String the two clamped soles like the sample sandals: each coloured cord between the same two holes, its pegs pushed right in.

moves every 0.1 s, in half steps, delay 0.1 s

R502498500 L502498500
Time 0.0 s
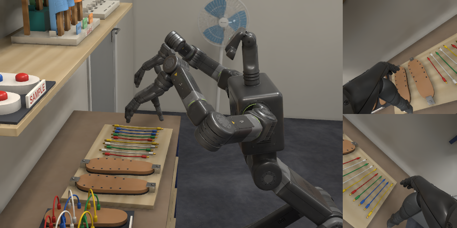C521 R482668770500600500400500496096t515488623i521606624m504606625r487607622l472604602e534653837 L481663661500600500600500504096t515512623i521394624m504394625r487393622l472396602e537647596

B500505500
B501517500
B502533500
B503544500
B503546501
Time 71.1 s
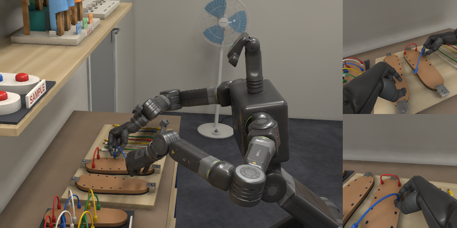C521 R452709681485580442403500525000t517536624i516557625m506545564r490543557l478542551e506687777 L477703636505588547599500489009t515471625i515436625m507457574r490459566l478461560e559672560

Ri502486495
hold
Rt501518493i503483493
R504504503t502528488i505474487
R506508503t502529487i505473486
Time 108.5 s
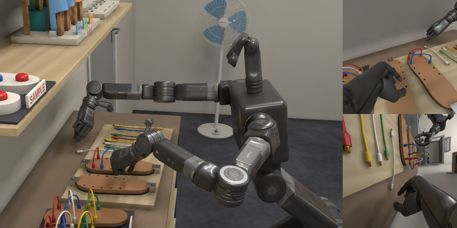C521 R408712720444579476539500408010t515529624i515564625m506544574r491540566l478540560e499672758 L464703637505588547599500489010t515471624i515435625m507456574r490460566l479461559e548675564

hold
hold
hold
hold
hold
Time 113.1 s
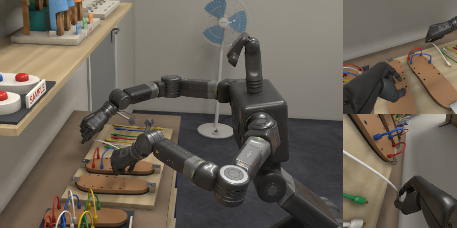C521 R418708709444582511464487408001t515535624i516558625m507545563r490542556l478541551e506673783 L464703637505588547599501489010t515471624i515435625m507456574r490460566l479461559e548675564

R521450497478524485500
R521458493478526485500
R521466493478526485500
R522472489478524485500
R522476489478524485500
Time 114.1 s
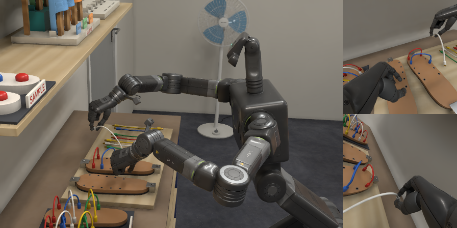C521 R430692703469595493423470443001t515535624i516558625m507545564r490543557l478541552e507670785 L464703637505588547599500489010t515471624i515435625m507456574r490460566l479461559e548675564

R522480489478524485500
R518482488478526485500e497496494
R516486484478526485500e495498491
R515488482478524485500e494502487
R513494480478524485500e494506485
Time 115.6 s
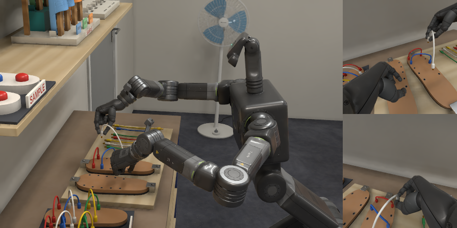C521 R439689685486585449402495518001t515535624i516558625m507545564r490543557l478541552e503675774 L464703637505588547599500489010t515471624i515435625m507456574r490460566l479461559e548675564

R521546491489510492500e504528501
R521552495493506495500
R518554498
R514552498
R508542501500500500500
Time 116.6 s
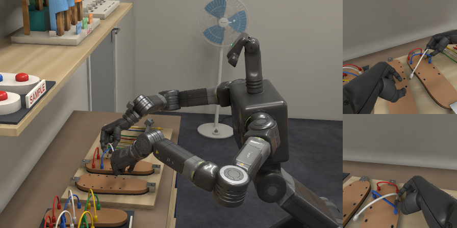C521 R444707682487582445403501525001t515535624i516558625m507545564r490543557l478541552e505687774 L464703637505588547599501489010t515471624i515435625m507456574r490460566l479461559e548675564

R496498497
R496498497
R500498500
R502502502
R502508502
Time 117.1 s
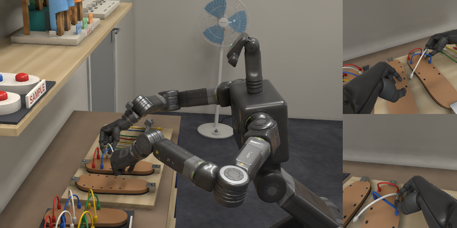C521 R444707681487582445403501524001t515535624i516558625m507545564r490543557l478541552e505687773 L464703637505588547599500489010t515471624i515435625m507456574r490460566l479461559e548675564

R502510502
R502510502
hold
hold
Rt500508498i501492497
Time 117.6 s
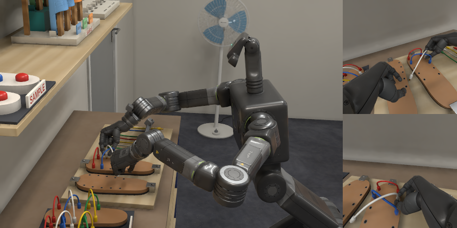C521 R444709682487582445403501524001t516535624i516558625m507545564r490543557l478541552e505688773 L464703637505588547599501489010t515471624i515435625m507456574r490460566l479461559e548675564

Rt500509498i501490497m500500499l500501500
R504502503t501513496i502486495
R504506503498500502500t502522492i504479491
R505510505496500503500t503529487i506472486
R507514505
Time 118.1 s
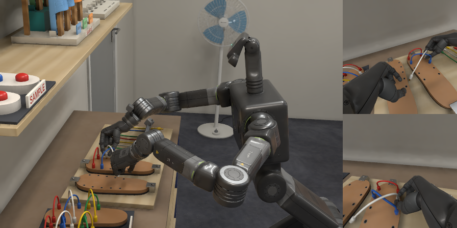C521 R444710682486581444403500524000t516536624i516557625m507545563r490543557l478542552e505689774 L464703637505588547599501489010t515471624i515435625m507456574r490460566l479461559e548675564

R506516503t503529487i506471486l501500499
R504516503i506471485r499500499e502500502
R504516503
R505516505
hold
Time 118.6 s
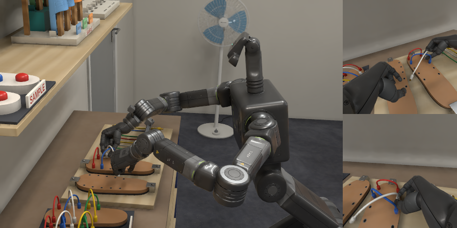C521 R444711682485580442403499524000t516537624i516557625m507545563r490543556l478542551e506689775 L465703637505588547599501489010t515471624i515435625m507456574r490460566l479461559e548675564

R508514503
R508514501
R506514499
R504514499
R502508500
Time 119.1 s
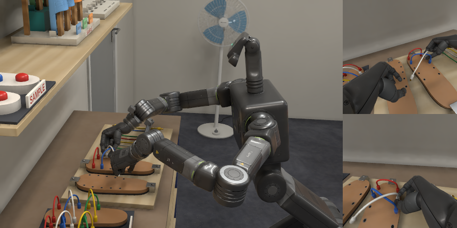C521 R444711682484580442403499525000t516537624i516557625m507545563r490543556l478542551e506690775 L464703637505588547599500489010t515471624i515435625m507456574r490460566l479461559e548675564

R500504500
R500504500
hold
R502504502
hold
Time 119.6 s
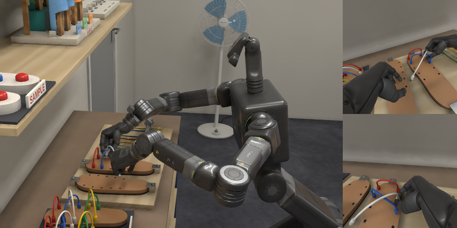C521 R444710682485581443403500524000t516537624i516557625m507545563r490543556l478542551e506689775 L464703637505588547599501489010t515471624i515435625m507456574r490460566l479461559e548675564

hold
hold
hold
Rt501518493i503482492
Rt500503499i500497499
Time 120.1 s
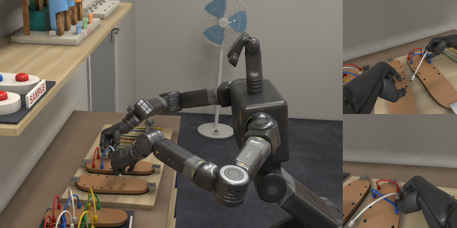C521 R444710682485581443403500524000t516537624i516557625m507545563r490543556l478542551e506689775 L464703637505588547599501489010t515471624i515435625m507456574r490460566l479461559e548675564

Rt500499500i500501500
Rt500499500i500501500
Rt500498500i500502500
Rt500498500i500502500
Ri500502500
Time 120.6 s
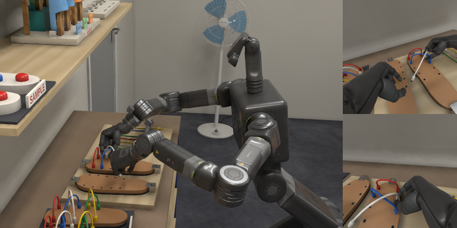C521 R444711682486581443403500524003t516534624i516560625m507545563r490543556l478542551e506689775 L464703637505588547599500489010t515471624i515435625m507456574r490460566l479461559e548675564

Rt499498500
R502496500504500499500
R502490498512500498500t499497500
R504484497521500495500t499497500
R504480497525500495500t499497500
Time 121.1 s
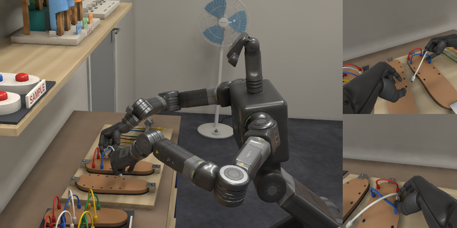C521 R444711682487584448403500524005t515533624i516561625m507545563r490543556l478542551e505688773 L464703637505588547599500489010t515471624i515435625m507456574r490460566l479461559e548675564

R504476497525500495500
R503476496525500495500t501497501m500499504r500498503l500499501
R504480497521500495500t501497501r500498506l501498505
R502488498t501497501m500498505r500499505l500499504
Rm499500506r500500503l500499503
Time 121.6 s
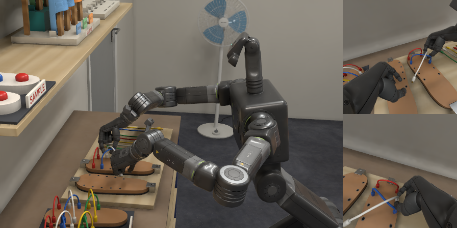C521 R444706681492594466403500525006t514531624i516562625m507544567r490541560l479540554e501679765 L464703637505588547599501489010t515471624i515435625m507456574r490460566l479461559e548675564

Rt502498501r500500502l501498503
R502498502500500500500m500501504r500500502l501498503
Rt501504500i500496500m500500503r500499504l501500504
R500496500t501506500i500495500
R498494498t500506500i500495500
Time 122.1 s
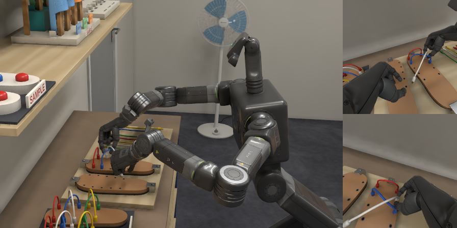C521 R444707681492594467403500525004t515532624i516560626m506543573r490540564l479539559e501679764 L464703637505588547599500489010t515471624i515435625m507456574r490460566l479461559e548675564

Rt500505500i500495500r500500501
Rt500505500i500495500
Rt501505500i501495500
Rt500506500i501494499
R502500502t500508499i501493498
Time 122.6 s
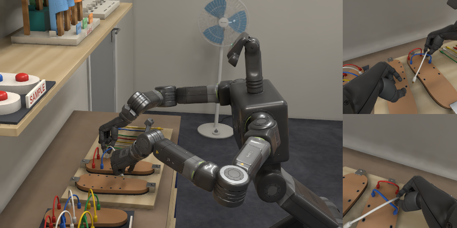C521 R444706681492594467403500525000t515538625i516555626m506543574r490540566l479539560e500678763 L464703637505588547599501489010t515471624i515435625m507456574r490460566l479461559e548675564

R501504504i501495499
R503512506t501515494i502484494m500500499r500500498l500500499
R505520509t503524490i505474489m500500497r500500497l500500497
R505528509t503528487i506470486
R503532506m500500497r500500497
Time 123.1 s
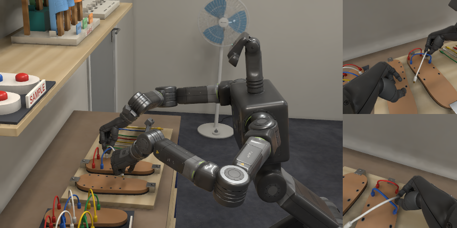C521 R444707681491594466403499525000t516541625i516554626m506543572r490540564l479539558e501679764 L465703637505588547599501489010t515471624i515435625m507456574r490460566l479461559e548675564

R499532504m500500497r500500497l501501498
R499528506t502525489i505472487m500500497l501501498
R499528508t501520492i504477491m500500497r500500497l501501498
R501528510t501514495i503483494m500500497r500501498l500500498
R503528508t500509497i501489496m500501498e501504504
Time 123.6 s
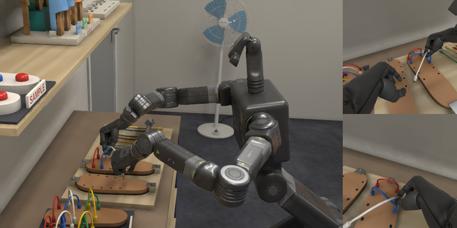C521 R444708681490593465403499524000t516540625i517553626m506543568r490540560l479540555e501680765 L465703637504588547599501489010t515471624i515435625m507456574r490460566l479461559e548675564

R505528507m500501501r500501500l500500501
R506526503m500500502r500501502
R506526501t499513496i501489496
R506526501t500515496i502488496r500500501
R504526503t500516495i502487495
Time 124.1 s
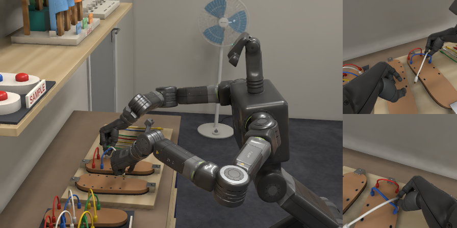C521 R444708681490593465403499525000t516538625i517552626m506544568r490541561l479540555e501680765 L464703637505588547599500489010t515471624i515435625m507456574r490460566l479461559e548675564

R501526504t500517495i502486495r500500499
R501522504t500513496i502489496
R503512504t500512497i502490497r499500500
R503506504t500512496m500500501r500500501
R504506503t499513496i501490497
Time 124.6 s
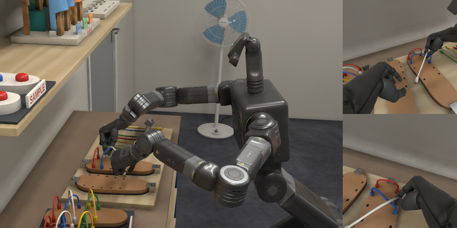C521 R444708681491594466403500525000t516538626i517552626m506544568r490541561l479540555e501679765 L464703637505588547599500489010t515471624i515435625m507456574r490460566l479461559e548675564

Rt499514495i501488496
R506506503t500516495i502487495
Ri502486495m500500499r500500499
Rt501518494i503485494
Rt501520493i503484494l500500499
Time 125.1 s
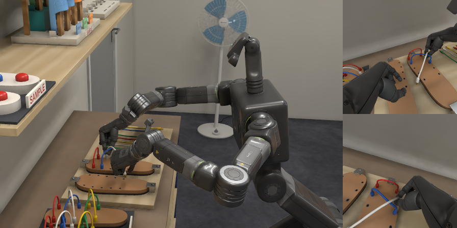C521 R444708681491594466403500525000t516538626i516552626m506544569r490541561l479540555e501679764 L464703637505588547599501489010t515471624i515435625m507456574r490460566l479461559e548675564

Rt501520493i503482493m500500499r500500499
hold
Rt499510496i497489495m500500501r500500501l501500501
Rt500498499i498501499m500500505r500500502l501499503
Rt501490499i498513500m500500506
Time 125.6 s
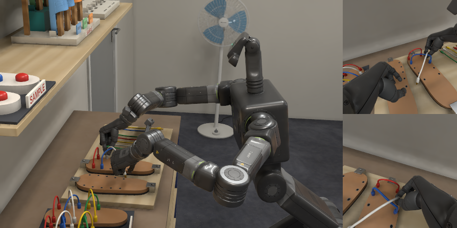C521 R444708681491594466403500524000t515539625i519551626m506544568r490541561l479540555e501679764 L464703637505588547599501489010t515471624i515435625m507456574r490460566l479461559e548675564

Rt500490499i497516500m500500505r500500502l500498503
Rt500491500i497518499r500500502l500500502
Rt499493500i497509498l500500502
Ri499501500r500500502
Rt499496500i500497500r500500502
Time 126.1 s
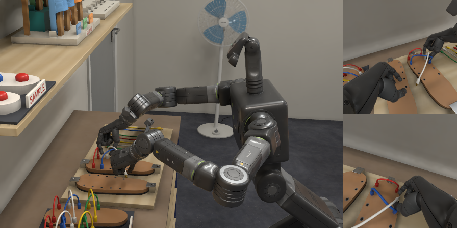C521 R444708682492594466403500525011t516530624i515567624m506544574r490541564l479539559e501679764 L464703637505588547599500489010t515471624i515435625m506456574r490460566l479461559e548675564

Rt498496501i500497501
Rr500499501
hold
hold
R503480506t498498500
